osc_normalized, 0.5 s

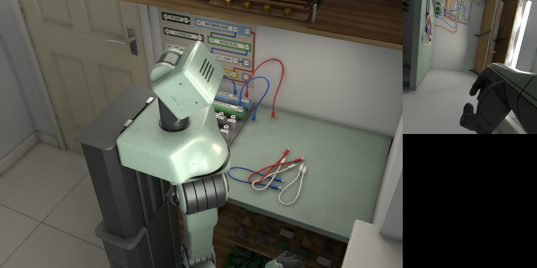R 353 63 187, 75 62 -23, -46 74 49, 10, tips 22 35 129, 23 77 130, 8 52 90, -13 48 80. Base. Camera 426 -626 1249, -36 67 -65, 90 44 -4

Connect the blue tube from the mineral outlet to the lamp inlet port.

[0.000, 0.000, 0.000, 0.000, 0.000, 0.000, 0.82, 0.000, 0.000, 0.000, 0.000, 0.000, 0.000, 0.000, 0.000, 0.000, 0.000, 0.000, 0.000, 0.026, 0.001, 0.156]
